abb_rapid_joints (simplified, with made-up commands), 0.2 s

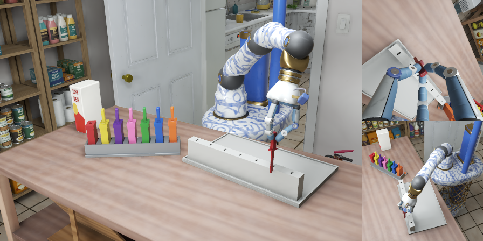R joints -53 48 -19 41 -3 80 112, 560 412 1160, 36 -7 -93, 30 -93 18, 9, tips 0 -13 146, 11 6 145, -11 6 146. Torso joints 581. Base. Camera 1478 784 1611, -74 -55 -38, -59 81 -4
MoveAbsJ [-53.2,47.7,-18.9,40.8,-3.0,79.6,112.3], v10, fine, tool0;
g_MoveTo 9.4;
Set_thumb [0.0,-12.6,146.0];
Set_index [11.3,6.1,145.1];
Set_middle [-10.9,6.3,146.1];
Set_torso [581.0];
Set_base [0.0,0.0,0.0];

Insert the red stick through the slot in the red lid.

MoveAbsJ [-51.8,43.1,-18.6,44.3,-3.2,79.5,108.0], v200, fine, tool0;
g_MoveTo 0.0;
Set_thumb [0.0,-2.7,141.0];
Set_index [1.2,1.0,140.0];
Set_middle [2.1,-1.9,138.1];
Set_base [0.0,0.1,0.0];
